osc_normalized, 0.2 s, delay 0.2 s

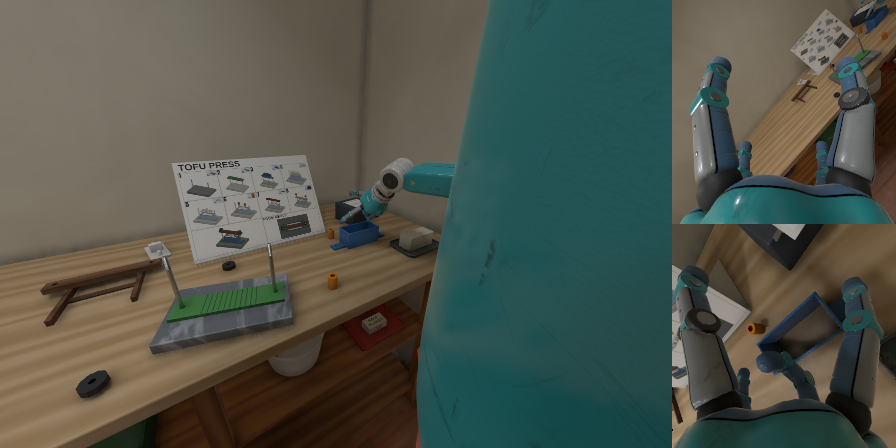R 390 -712 93, 57 -35 -75, -65 36 -67, 57, tips 0 -88 114, 77 0 121, 0 -17 79, -77 0 121. L 343 318 389, 59 -80 -7, -80 -59 5, 126, tips 0 73 123, 73 0 123, 0 -73 123, -73 0 123. Base. Head -60 23. Camera 122 -80 361, 46 -80 -40, -87 -50 0

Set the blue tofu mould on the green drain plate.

[0.008, 0.001, -0.100, 0.016, 0.000, 0.000, 0.09, 0.000, 0.000, 0.000, 0.000, 0.000, 0.000, 0.000, 0.000, 0.000, 0.000, 0.000, 0.000, 0.000, 0.000, 0.000, 0.000, 0.000, 0.000, -1.00, 0.000, 0.000, 0.000, 0.000, 0.000, 0.000, 0.000, 0.000, 0.000, 0.000, 0.000, 0.000, 0.000, 0.000, 0.000, 0.000, 0.000]
